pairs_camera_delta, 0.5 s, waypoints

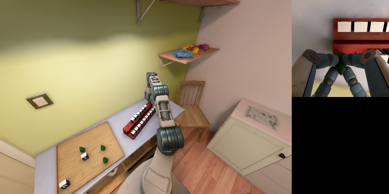R 40 23 1011, -1 78 62, -98 12 -16, 16, tips 0 -17 157, 19 0 157, 0 18 157, -17 0 157. Base. Camera 1576, 0 -78 -62

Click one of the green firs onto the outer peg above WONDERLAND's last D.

position x=+0 y=+8 z=+7 rotation rx=-0.8 ry=-0.3 rz=+0.4 grip=-15 thumb thumb_x=+0 thumb_y=+10 thumb_z=-5 index index_x=-18 index_y=+0 index_z=-9 middle middle_x=+0 middle_y=-17 middle_z=-9 ring ring_x=+18 ring_y=+0 ring_z=-10 | base forward=+0 left=+0 turn_left=+0.0
